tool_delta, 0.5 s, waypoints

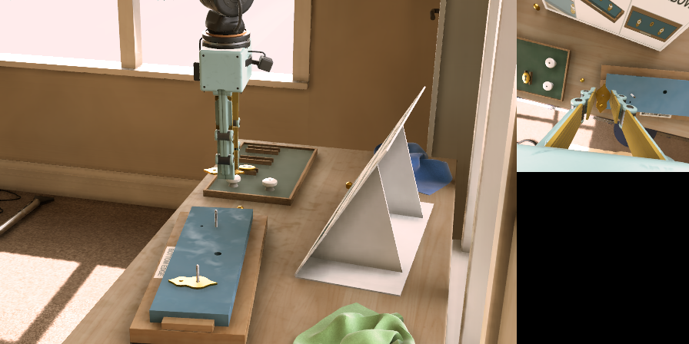R -54 560 1468, 1 100 3, -14 3 -99, 36. Base. Camera 705, 0 37 93, 100 -1 0

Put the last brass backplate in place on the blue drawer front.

R495596518497500496490 B500500500
